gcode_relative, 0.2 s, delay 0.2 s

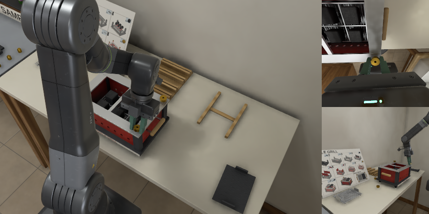R 353 23 157, -27 -2 -96, 8 -100 0, 25. Base. Camera -95 -343 984, 53 33 -78, 55 -84 2

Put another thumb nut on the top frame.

G91 G1 X-0.1 Y-0.2 Z-0.5 A0.0 B0.0 C0.0 S40.1
